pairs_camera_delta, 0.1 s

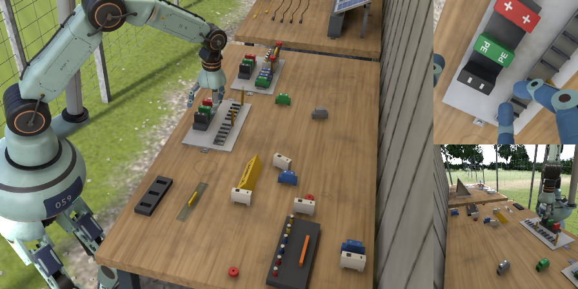R -17 -126 1575, -1 80 60, 97 16 -20, 59, tips 0 -77 147, 15 9 146, -15 9 147. Base. Camera 935, 0 -80 -60

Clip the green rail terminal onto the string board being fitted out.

position x=+35 y=-37 z=+11 rotation rx=+0.0 ry=-0.9 rz=-1.3 grip=+1 thumb thumb_x=+0 thumb_y=+0 thumb_z=+0 index index_x=+0 index_y=+0 index_z=+0 middle middle_x=+0 middle_y=+0 middle_z=+0
